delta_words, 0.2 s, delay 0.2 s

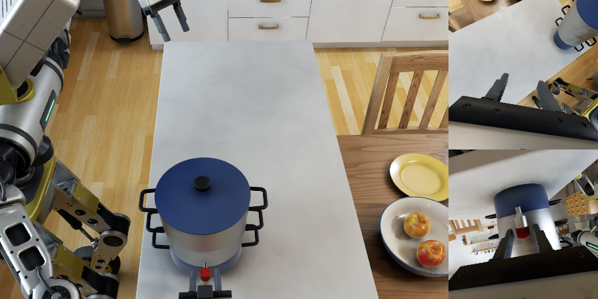R -41 973 513, -4 34 94, -100 0 -5, 40. L -136 744 1144, 39 84 -38, -70 0 -71, 60. Base. Camera 1083, 0 73 68, 100 0 0

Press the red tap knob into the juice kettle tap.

R right 1 up 18 near 37 tipaway 0 L right 0 B500500500
